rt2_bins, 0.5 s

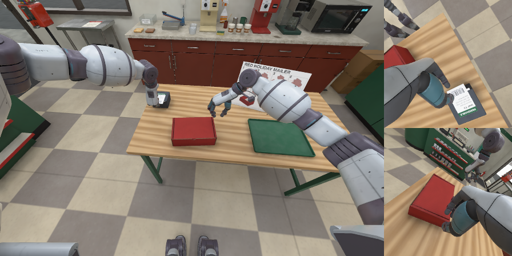R 686 -154 144, 0 0 -100, 8 100 0, 24, tips 21 36 153, 30 80 155, 6 81 155. L 832 237 137, 72 -2 -69, 69 -1 72, 9, tips 22 -37 153, 24 -78 155, 9 -54 93. Base. Head 0 52. Camera 137 0 715, 62 0 -79, 0 -100 0

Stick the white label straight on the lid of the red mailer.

0 128 128 128 128 128 128 203 128 128 128 128 128 128 128 128 128 130 129 113 128 125 116 236 128 128 128 128 128 128 128 128 128 128 128 128 128 128
